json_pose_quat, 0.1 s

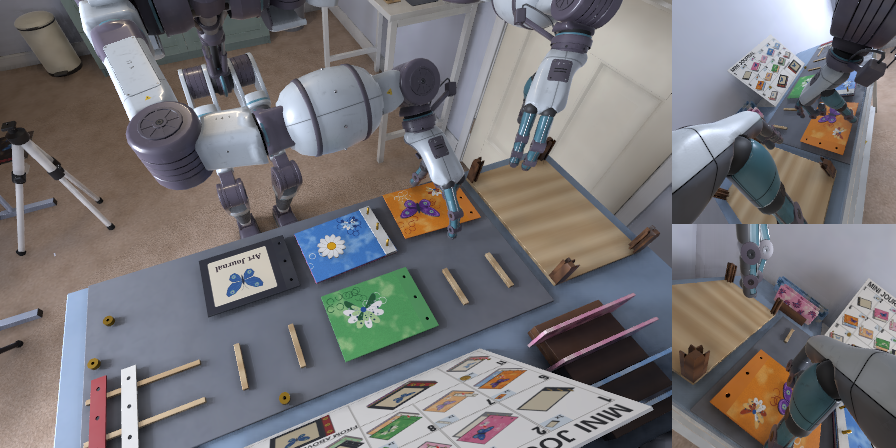R 729 297 837, -1 0 -100, 100 1 -1, 90, tips 17 -9 153, 30 52 80, 6 151 151. L 733 490 941, -1 0 -100, -72 69 0, 119, tips 22 14 152, 30 -130 154, 6 -130 154. Base. Camera 1129 -100 1449, -56 23 -80, 41 91 -3
{"right": {"position": [0.729, 0.297, 0.837], "rotation": [0.003, -0.703, -0.711, 0.003], "gripper": 0.090, "thumb": [0.017, -0.009, 0.153], "index": [0.030, 0.052, 0.080], "middle": [0.006, 0.151, 0.151]}, "left": {"position": [0.733, 0.490, 0.941], "rotation": [0.003, 0.391, -0.920, -0.001], "gripper": 0.119, "thumb": [0.022, 0.014, 0.152], "index": [0.030, -0.130, 0.154], "middle": [0.006, -0.130, 0.154]}, "base": [0.000, 0.000, 0.000]}

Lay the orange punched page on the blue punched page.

{"right": {"position": [0.719, 0.299, 0.832], "rotation": [0.003, -0.714, -0.700, 0.004], "middle": [0.006, 0.152, 0.151]}}
